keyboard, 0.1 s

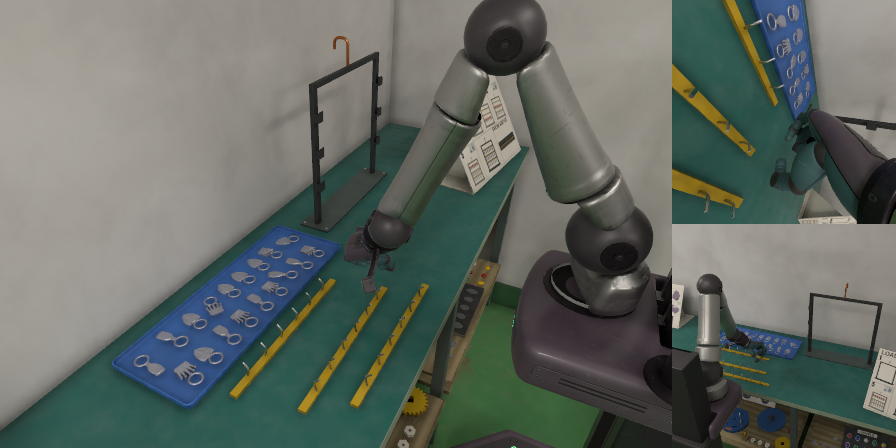R 78 634 823, 44 78 44, -85 19 50, 18, tips 17 24 106, 17 70 108, 7 44 74, -10 40 66, -21 39 60. Base. Camera 1496, -1 54 84, 100 1 0

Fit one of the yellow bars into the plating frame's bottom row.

> a10 f3 s25 k1 j3
